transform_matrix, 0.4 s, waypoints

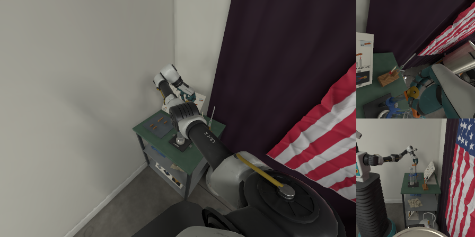R 567 -451 365, 0 0 -100, -57 -82 0, 19, tips 14 29 124, 23 64 125, 6 64 125, -10 43 56, -22 42 51. Base. Head -33 42. Camera 64 -49 799, 62 -41 -67, -55 -84 0
matrix: 0.820 -0.572 -0.001 0.567 -0.572 -0.820 -0.001 -0.451 0.000 0.001 -1.000 0.365; gripper: 0.019; thumb: 0.014 0.029 0.124; index: 0.023 0.064 0.125; middle: 0.006 0.064 0.125; ring: -0.010 0.043 0.056; little: -0.022 0.042 0.051
base: 0.000 0.000 0.000
head: -0.582 0.733

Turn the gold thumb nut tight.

matrix: 0.911 -0.413 -0.001 0.565 -0.413 -0.911 0.000 -0.452 0.000 0.001 -1.000 0.365; gripper: 0.006; thumb: 0.014 0.030 0.124; index: 0.023 0.063 0.125; middle: 0.006 0.063 0.125; ring: -0.011 0.042 0.056; little: -0.021 0.041 0.051
